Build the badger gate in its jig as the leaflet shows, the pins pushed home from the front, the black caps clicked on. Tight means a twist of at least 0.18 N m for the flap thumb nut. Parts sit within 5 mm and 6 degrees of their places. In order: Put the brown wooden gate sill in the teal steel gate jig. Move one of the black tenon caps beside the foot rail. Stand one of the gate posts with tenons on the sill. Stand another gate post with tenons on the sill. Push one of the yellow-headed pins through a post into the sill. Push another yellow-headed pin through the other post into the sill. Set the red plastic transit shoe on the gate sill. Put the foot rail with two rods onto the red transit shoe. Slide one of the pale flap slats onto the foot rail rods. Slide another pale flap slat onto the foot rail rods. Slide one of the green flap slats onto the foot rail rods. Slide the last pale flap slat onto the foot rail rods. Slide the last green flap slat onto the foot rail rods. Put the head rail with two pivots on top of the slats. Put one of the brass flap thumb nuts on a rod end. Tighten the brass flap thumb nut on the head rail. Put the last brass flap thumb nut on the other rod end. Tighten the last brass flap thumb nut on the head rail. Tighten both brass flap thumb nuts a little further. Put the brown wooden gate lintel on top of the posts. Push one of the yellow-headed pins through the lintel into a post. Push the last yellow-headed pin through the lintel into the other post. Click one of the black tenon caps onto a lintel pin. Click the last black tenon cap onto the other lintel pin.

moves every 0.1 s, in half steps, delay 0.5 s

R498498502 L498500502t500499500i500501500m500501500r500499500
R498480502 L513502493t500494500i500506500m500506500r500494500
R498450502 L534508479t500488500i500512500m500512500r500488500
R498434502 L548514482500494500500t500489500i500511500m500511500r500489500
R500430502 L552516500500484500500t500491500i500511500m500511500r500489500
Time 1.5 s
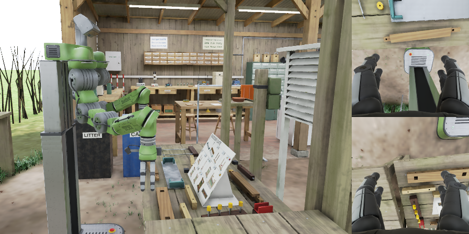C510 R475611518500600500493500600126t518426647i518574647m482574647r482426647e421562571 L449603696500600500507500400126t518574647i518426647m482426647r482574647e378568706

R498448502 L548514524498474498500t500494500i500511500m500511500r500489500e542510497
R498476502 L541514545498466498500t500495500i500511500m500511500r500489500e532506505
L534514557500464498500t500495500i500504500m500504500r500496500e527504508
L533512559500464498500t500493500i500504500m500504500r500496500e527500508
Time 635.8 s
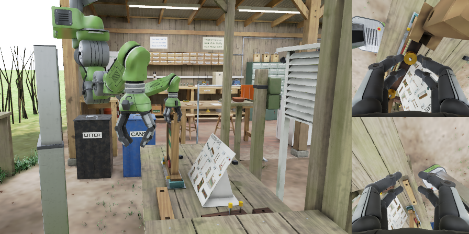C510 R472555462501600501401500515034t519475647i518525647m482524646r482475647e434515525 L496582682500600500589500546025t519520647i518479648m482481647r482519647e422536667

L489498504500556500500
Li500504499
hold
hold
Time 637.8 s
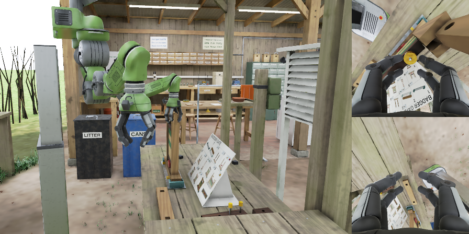C510 R472555462501600501401500515034t519475647i518525647m482524646r482475647e434515525 L498583683500600500564500577033t518525647i518476646m482476647r482524647e424538667

L494498501500510500500t500488495i500518493m500518493r500483493
L492498497501540498500t501480492i500528487m500527487r500473487
L489498494501574498500t500480492i500528487m500523489r500477489
L485498493500590500500t500482493i500526489m500513495r500487495
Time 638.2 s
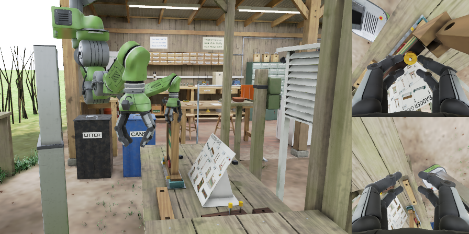C510 R472555462501600501401500515034t519475647i518525647m482524646r482475647e434515525 L497583683500600500565500576027t518521647i518478647m482479647r482521647e424538667

L482498496500594500500t500487495i500520492m500506498r500494498
L483498499500596500500t500491497i500515495m500502500r500498500
L482498501500598500500t500493498i500511497m500499501r500501501
L482498504500598500500t500495499i500509498m500496502r500504502
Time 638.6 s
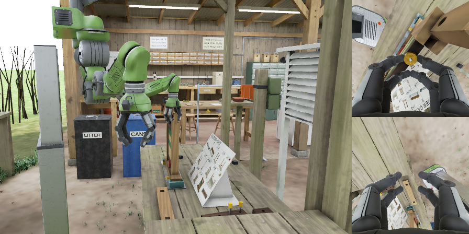C510 R472555462501600501401500515034t519475647i518525647m482524646r482475647e434515525 L497583682500600500580500560022t518519646i518481646m482495641r482506641e423538667

L483498505500590500500t500496499i500507498m500495502r500505502
L489498504500556500500t500496499i500506499m500495502r500505502
Lt500497499i500504499m500495502r500505502
Lm500496501r500504501
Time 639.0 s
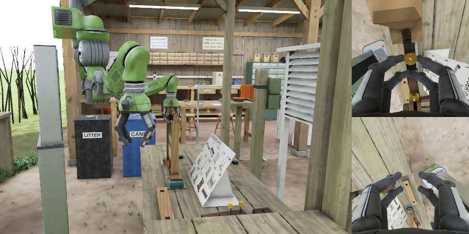C510 R472555462501600501401500515034t519475647i518525647m482524646r482475647e434515525 L494583681500600500600500493022t518519646i518481646m482494643r482507642e420536666

L499500502500500500500i500504499r500503501
L499500502500494500500t500498499i500503499
Re501502498 L501498498500460500500t500499500i500501500m500501500r500499500e506494499
L508498496500424500500t500501500i500499500m500501500
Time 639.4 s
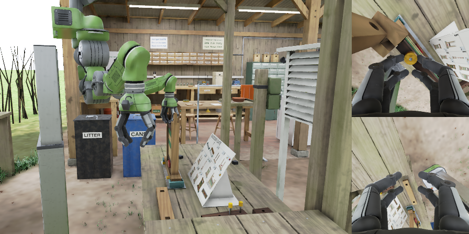C510 R472555462501600501401500515034t519475647i518525647m482524646r482475647e434515525 L491583682500600500583500444024t518520647i518480647m482489645r482512645e417534666

L512500497500408500500t500501500m500499500r500500499
L513500500500404500500t500503500i500498500m500498500r500502500
L512498501501402498500t500503500i500497500m500497500r500503500
L511498506501402498500t500504500i500495500m500494500r500507500
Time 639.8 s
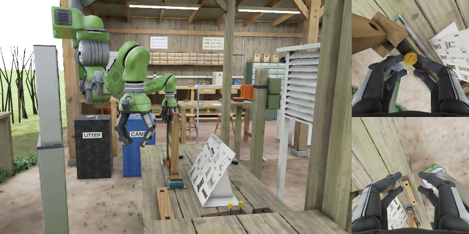C510 R472555462501600501401500515034t519475647i518525647m482524646r482475647e434515525 L491583682500600500586500449025t518521647i518480647m482486646r482515646e417534666

L509498507500402500500t500502500i500497500m500492501r500508501
L508498509498410499500m500493501
L504498508498444499500t500499500r500504501
Li500501499
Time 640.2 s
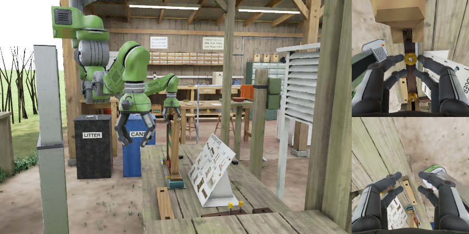C510 R472555462501600501401500515034t519475647i518525647m482524646r482475647e434515525 L495583681500600500599500515029t518523647i518478647m482485646r482515645e420535666

Lm500498500
hold
Lm500499500
L497500500
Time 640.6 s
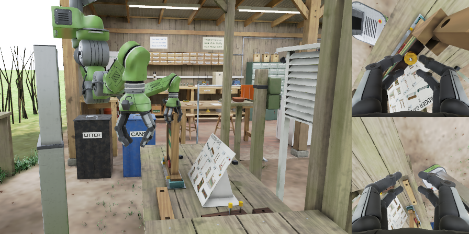C510 R472555462501600501401500515034t519475647i518525647m482524646r482475647e434515525 L497583682500600500567500574034t518525647i518475647m482478646r482523646e423537667

Lt500495500i500504500m500505500r500495500
hold
L497498500i500504500
Lt500496499i500505499m500505499r500495499
L494500498501522498500t500488495i500516494m500516494r500484494
L489500494501558498500t500480491i500526488m500525488r500475488
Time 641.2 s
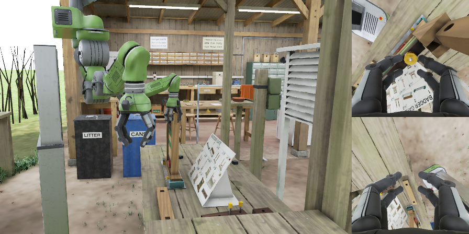C510 R472555462501600501401500515034t519475647i518525647m482524646r482475647e434515525 L497583683500600500565500576032t518524647i518476646m482475647r482524646e423537667

L485498493500584500500t500484493i500522491m500517492r500483492
L484498495500594500500t500487496i500518494m500505499r500495499
L484498498500596500500t500490497i500513496m500500501r500500501
L483498499500596500500t500493498i500510497m500497502r500503502
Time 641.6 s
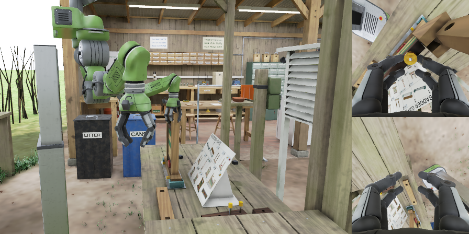C510 R472555462501600501401500515034t519475647i518525647m482524646r482475647e434515525 L497583683500600500565500576025t518520647i518479646m482481646r482519646e423537667

L482498501500596500500t500494498i500508498m500495502r500505502
L483498505500598500500t500495499i500506499m500494502r500506502
L487498507500576500500t500496499i500505499m500494502r500506502
L492500504500536500500t500497499i500504499m500495502r500505502
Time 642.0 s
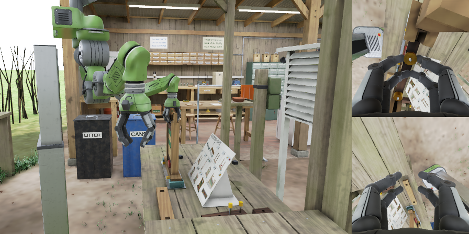C510 R472555462501600501401500515034t519475647i518525647m482524646r482475647e434515525 L495583681501600500595499530021t519518646i518481645m482494641r482506641e421536666

Lt500498499i500503499
Lm500497501r500503501
Li500502499
L500498500500478500500t500499500i500501500m500499500r500501500
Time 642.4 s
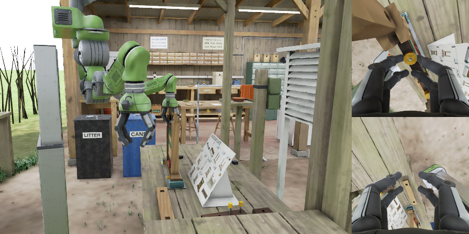C510 R472555462501600501401500515034t519475647i518525647m482524646r482475647e434515525 L492583681500600500591499458022t519518647i518480646m482489644r482510644e417534666

L505498497500440500500t500500501i500501500m500501500r500499500
L510500497500412500500t500501500i500499500m500501500r500499500
L511500499500404500500t500501500i500499500m500499500r500501500
L512498501500404500500t500502499i500498500m500497500r500503500
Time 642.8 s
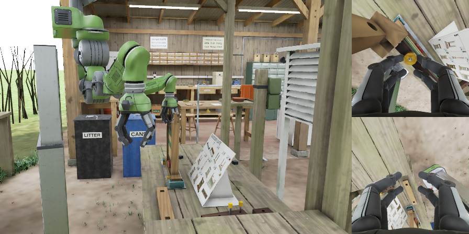C510 R472555462501600501401500515034t519475647i518525647m482524646r482475647e434515525 L491583682500600500583500445023t519519647i518480646m482484646r482515646e417533666

L512498504500404500500t500503500i500497500m500496500r500504500
L511498506501402498500t500504500m500494500r500506500
L508498509501404498500i500499500r500506501
L505498509500426500500m500496501
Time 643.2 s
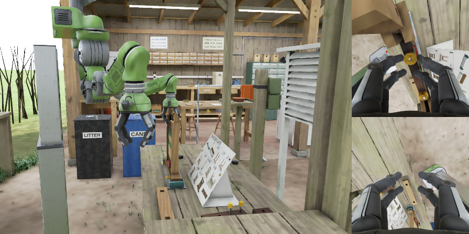C510 R472555462501600501401500515034t519475647i518525647m482524646r482475647e434515525 L493583681500600500599500490026t519521647i518478647m482484646r482515646e419535666

L502498504500464500500
Lr500502500
Lm500499500
hold
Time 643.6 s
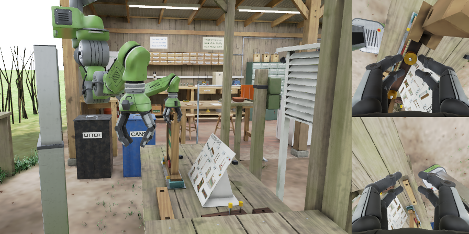C510 R472555462501600501401500515034t519475647i518525647m482524646r482475647e434515525 L496583682500600501581499559032t519524647i518476647m482479646r482520646e422537667

hold
L498498503498502499500t500496500i500503500m500503500r500497500
Lt500494500i500505500m500505500r500495500
L496500502498504499500r500495500
L494500501498510499500t500495498i500506498m500506498r500494498
L491498498500540500500t500499500i500502500m500501500r500498500
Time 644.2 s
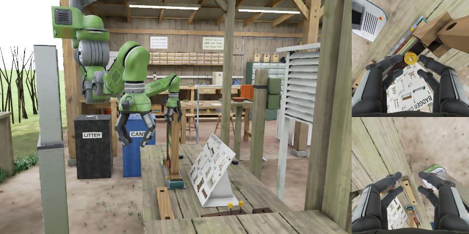C510 R472555462501600501401500515034t519475647i518525647m482524646r482475647e434515525 L497583682500600501564499577033t519525647i518476647m482476647r482524647e424538667

L489498494500574500500
L485498493500590500500i500502500m500499501r500501501
L482498496500594500500
L481500498500596500500t499498499i500503499
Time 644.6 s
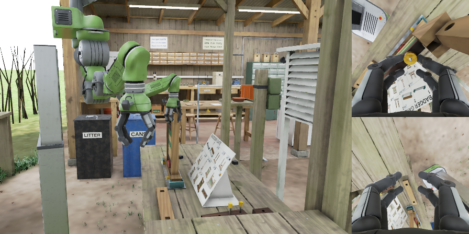C510 R472555462501600501401500515034t519475647i518525647m482524646r482475647e434515525 L497583683500600500565500576025t519520647i518479647m482480647r482521647e423538667

L483500499500598500500i500503499
L483500505500598500500
L485498506500590500500t500498499i500503499
L489498504500556500500
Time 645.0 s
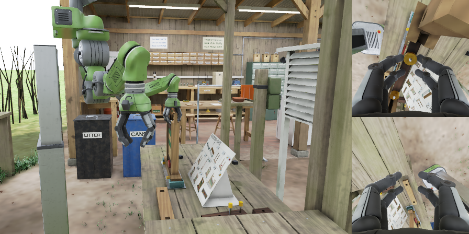C510 R472555462501600501401500515034t519475647i518525647m482524646r482475647e434515525 L496583682500600500592500538025t519520647i518479647m482481646r482519646e421537667

Lt500497499i500504499
hold
hold
L504498498500460500500t500503499i500498499m500495500r500506500
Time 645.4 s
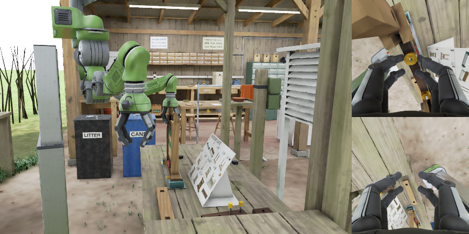C510 R472555462501600501401500515034t519475647i518525647m482524646r482475647e434515525 L492583681500600500594500466024t518520647i518480647m482481647r482519647e418534666

Re501502498 L508498496500420500500t500504499i500497499e513500500
L511500499500404500500t500504499i500496499
L513500500500402500500t500502500i500497500m500498500
L512500501500404500500t500501501i500498501
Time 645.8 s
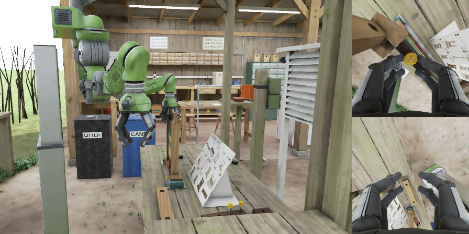C510 R472555462501600501401500515034t519475647i518525647m482524646r482475647e434515525 L491583682500600500583500444024t518520647i518480647m482481647r482519647e417534666

L511498506501404498500
L509498507501404498500
L508498509498410499500
L502498507498444499500
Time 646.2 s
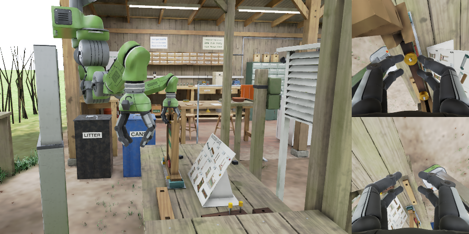C510 R472555462501600501401500515034t519475647i518525647m482524646r482475647e434515525 L493583681500600500599500489030t518524646i518478646m482477647r482524647e419534666

L499498504500480500500
hold
hold
L496500499t500497500i500503500m500503500r500497500
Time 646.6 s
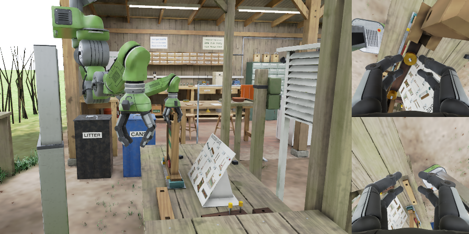C510 R472555462501600501401500515034t519475647i518525647m482524646r482475647e434515525 L497583682500600500581500558033t518525647i518476647m482476647r482525647e422536667

L496500499501504498500t500495500i500505500m500505500r500495500
Lt500495500r500495500
L497498500500510500500t500496499i500506499m500506499r500495499
L492498497500540500500t500487495i500520493m500519493r500481493
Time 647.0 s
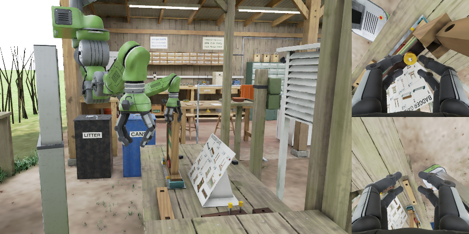C510 R472555462501600501401500515034t519475647i518525647m482524646r482475647e434515525 L497583683500600500564500577033t518525647i518476647m482476647r482525647e423537668

L488498493500572500500t500478490i500532484m500530485r500470485
L485498493500590500500t500480491i500529486m500523488r500477488
L484498495500596500500t500483494i500523491m500509497r500491497
L484498498500596500500t500487496i500517494m500503500r500497500
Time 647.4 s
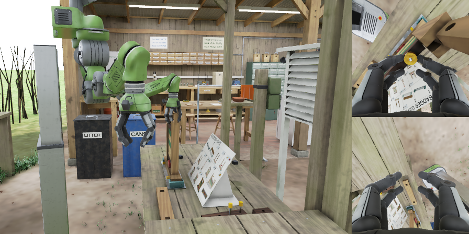C510 R472555462501600501401500515034t519475647i518525647m482524646r482475647e434515525 L497583683501600500566499575026t518521647i518479647m482480647r482520647e423537667

L482498501500596500500t500491497i500513496m500499501r500501501
L482498504500596500500t500493498i500510497m500497502r500503502
L483498505500590500500t500494499i500508498m500495502r500505502
L489498504500556500500t500495499i500507498m500495502r500506502
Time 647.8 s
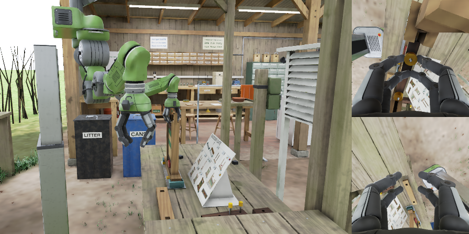C510 R472555462501600501401500515034t519475647i518525647m482524646r482475647e434515525 L495583681500600500596500530021t518519646i518482646m482495641r482506641e421536667

L495498503500520500500t500496499i500505499m500495502r500505502
Lm500495501r500504501
Lt500497499i500504499r500503501
L497500500500494500500t500498499i500503499
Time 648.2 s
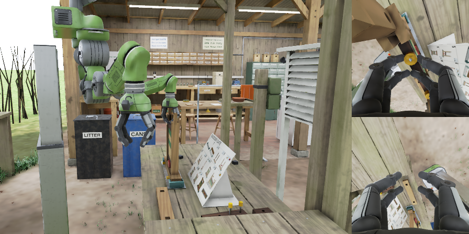C510 R472555462501600501401500515034t519475647i518525647m482524646r482475647e434515525 L492583681500600500591500459022t519519647i518481647m482492643r482508643e418534666

L504500498500460500500t500499500i500501500m500501500r500499500
L508500496500424500500t500501500i500499500
L511500499500406500500t500501500i500499500m500501500r500500499
L513500500500404500500t500502500i500498500m500499500r500502500
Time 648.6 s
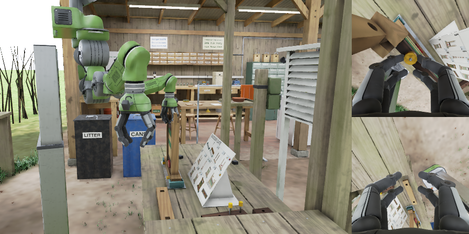C510 R472555462501600501401500515034t519475647i518525647m482524646r482475647e434515525 L491583682500600500583500444023t519519647i518480647m482486645r482514645e417533666

L512498501500402500500t500502500i500498500m500497500r500503500
L511498506501402498500t500505500i500495500m500492501r500507501
L509498507501404498500t500503500i500497500m500492501r500507501
L508498509498410499500i500499499m500493501r500506501
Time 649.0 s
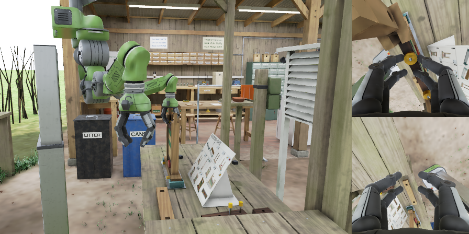C510 R472555462501600501401500515034t519475647i518525647m482524646r482475647e434515525 L493583681500600500598500479026t519521647i518479647m482486645r482514645e418534666

L502498507498444499500
L500498503500480500500t500499499m500497500r500503500
L497498500r500502500
L497498500m500499500
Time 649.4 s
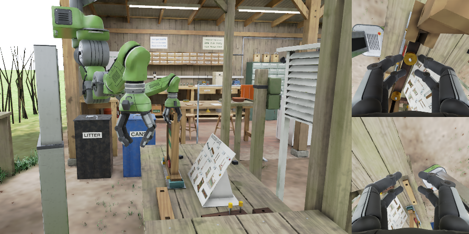C510 R472555462501600501401500515034t519475647i518525647m482524646r482475647e434515525 L496583682500600501586500550033t519525647i518476647m482482646r482519645e422537667

hold
hold
Lt500496500i500505500m500504500r500496500
L498498503500502500500
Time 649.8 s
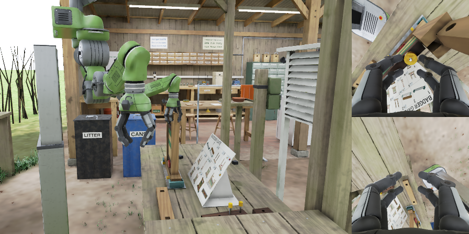C510 R472555462501600501401500515034t519475647i518525647m482524646r482475647e434515525 L497583683500600500564500577033t519524647i518476647m482476646r482524646e424538667

Lt500496500m500504500
L497498500498510499500i500504499m500504499r500496499
L492500497498540499500t500489496i500517493m500516494r500484494
L487500494500574500500t500479491i500531485m500529486r500471487
L484498495500590500500t500475488i500536481m500531483r500469484
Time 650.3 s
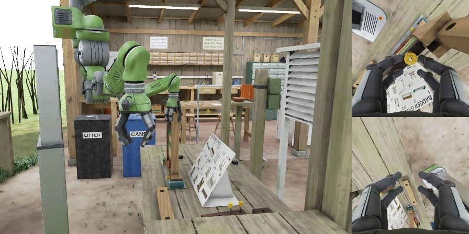C510 R472555462501600501401500515034t519475647i518525647m482524646r482475647e434515525 L497583683500600500564500576028t519522646i518478647m482477646r482523646e424538667

L484498495500596500500t500480490i500531485m500515492r500485492
L483498499500596500500t500483493i500525489m500510496r500490496
L483498502500596500500t500487496i500519494m500504500r500496500
L483498505501596498500t500490497i500515495m500501501r500500501
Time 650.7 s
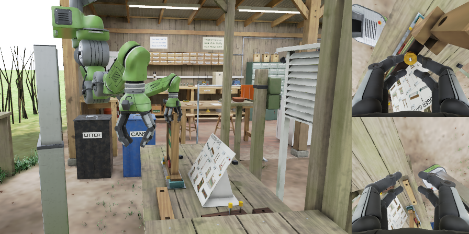C510 R472555462501600501401500515034t519475647i518525647m482524646r482475647e434515525 L497583682500600500579500561022t519519646i518481646m482489643r482511643e423537667

L483498505500590500500t500493498i500512497m500498502r500503502
L489498504500556500500t499494498i500509497m500496502r500505502
L495498503500520500500t499495499i500507498m500494502r500506502
Lt500496499i500506499m500494502r500506502
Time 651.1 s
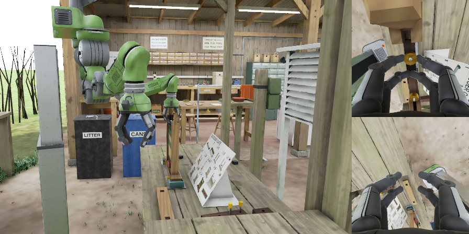C510 R472555462501600501401500515034t519475647i518525647m482524646r482475647e434515525 L494583681500600500600500494020t519518646i518482646m482494641r482506641e420536666

Lt500497499i500505499m500495502r500505502
L498500499500492500500t500498499i500503499m500497501r500502501
L502500497500460500500t500499500i500501500m500501500r500499500
L508500496500424500500t500501500i500500499m500502499r500498499
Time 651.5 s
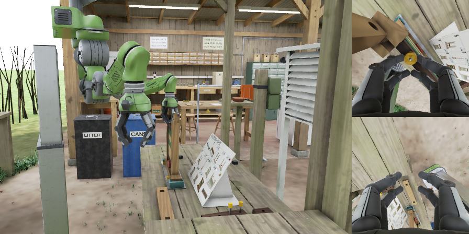C510 R472555462501600501401500515034t519475647i518525647m482524646r482475647e434515525 L491583682500600500583500445022t518519646i518481647m482491644r482510644e417534666

Re501502498 L511500499500406500500i500499500m500501499r500499499e514502501
L513498500500404500500t500502500i500498500m500499499r500501499
L512498501498404499500t500502500i500498500m500498500r500503500
L512498504500404497500t500504500i500496500m500493501r500507501
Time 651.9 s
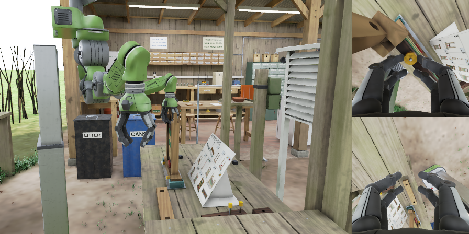C510 R472555462501600501401500515034t519475647i518525647m482524646r482475647e434515525 L492583682500600500586500450023t518520647i518480647m482486645r482515646e417534666

L510498510501404498500t500503500i500497500m500491502r500508502
L507498511500410500500m500492502r500507502
L503500505500442500500m500494501r500505501
hold
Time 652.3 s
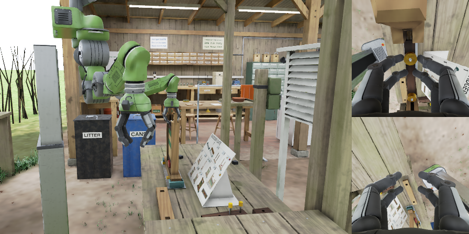C510 R472555462501600501401500515034t519475647i518525647m482524646r482475647e435516525 L495583681500600500599500516027t518522647i518478647m482487644r482514644e420535666

Lr500502500
L496498502
hold
hold
